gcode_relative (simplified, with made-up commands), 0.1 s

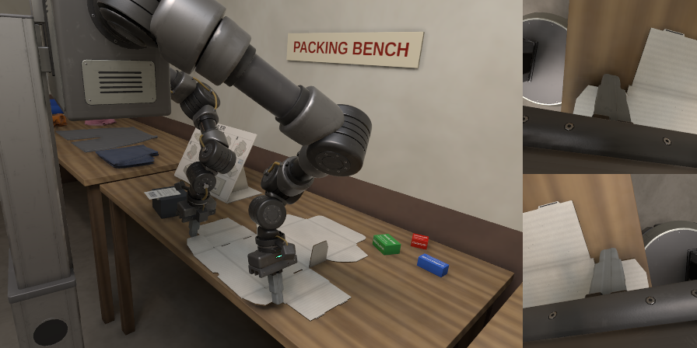R 344 -256 31, 3 -26 -97, -99 -11 0, 0. L 296 145 30, -3 26 -96, 99 11 0, 0. Base. Camera -98 -848 583, 52 80 -32, 85 -53 4

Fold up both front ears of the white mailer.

T1 G91 G1 X0.1 Y-3.3 Z-2.6 A0.9 B0.1 C0.0 S0.3
T2 G91 G1 X-0.2 Y3.3 Z-3.2 A-1.2 B-0.1 C0.0 S0.3
